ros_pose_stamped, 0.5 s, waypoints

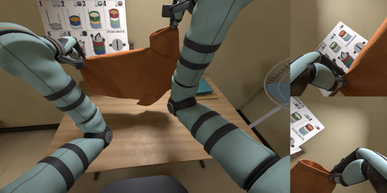R 515 -131 1321, 53 0 -85, 85 0 53, 0, tips 14 32 105, 18 41 105, 4 40 106. L 515 187 1217, 50 0 -86, -86 0 -50, 0, tips 12 -31 105, 19 -43 106, 2 -42 106. Base. Head -5 42. Camera 127 -7 1414, 68 -7 -73, -9 -100 1
right_pose: {position: {x: 0.5149, y: -0.1309, z: 1.3212}, orientation: {x: 0.680, y: 0.680, z: 0.194, w: 0.196}}
right_gripper: {position: 0.0000}
right_thumb: {thumb_x: 0.0136, thumb_y: 0.0325, thumb_z: 0.1048}
right_index: {index_x: 0.0183, index_y: 0.0406, index_z: 0.1049}
right_middle: {middle_x: 0.0038, middle_y: 0.0396, middle_z: 0.1062}
left_pose: {position: {x: 0.5153, y: 0.1875, z: 1.2172}, orientation: {x: -0.683, y: 0.682, z: -0.185, w: 0.183}}
left_gripper: {position: 0.0000}
left_thumb: {thumb_x: 0.0122, thumb_y: -0.0315, thumb_z: 0.1045}
left_index: {index_x: 0.0190, index_y: -0.0430, index_z: 0.1057}
left_middle: {middle_x: 0.0023, middle_y: -0.0416, middle_z: 0.1056}
base: {forward: 0.0000, left: 0.0000, turn_left: 0.000}
head: {pan: -0.088, tilt: 0.733}

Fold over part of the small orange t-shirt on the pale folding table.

right_pose: {position: {x: 0.5118, y: -0.1319, z: 1.3222}, orientation: {x: 0.680, y: 0.680, z: 0.195, w: 0.196}}
right_thumb: {thumb_x: 0.0138, thumb_y: 0.0451, thumb_z: 0.1003}
right_index: {index_x: 0.0173, index_y: 0.0346, index_z: 0.1025}
right_middle: {middle_x: 0.0041, middle_y: 0.0342, middle_z: 0.1035}
left_pose: {position: {x: 0.5129, y: 0.1867, z: 1.2181}, orientation: {x: -0.683, y: 0.682, z: -0.186, w: 0.184}}
left_thumb: {thumb_x: 0.0153, thumb_y: -0.0527, thumb_z: 0.0956}
left_index: {index_x: 0.0158, index_y: -0.0270, index_z: 0.0983}
left_middle: {middle_x: 0.0039, middle_y: -0.0339, middle_z: 0.1013}
base: {forward: -0.1323, left: -0.0051, turn_left: 0.000}
